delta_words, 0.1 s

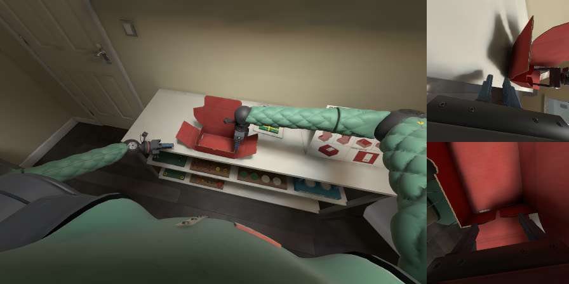R 142 677 486, 0 100 -1, 25 1 97, 85. L -257 714 479, 78 50 39, 59 -79 -15, 23. Base. Head 12 54. Camera 760, 0 81 58, 100 0 0

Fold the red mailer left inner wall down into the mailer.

R down 5 near 1 tipaway 0 open 1 L right 8 up 4 away 19 tipaway 0 B500500500 E500499
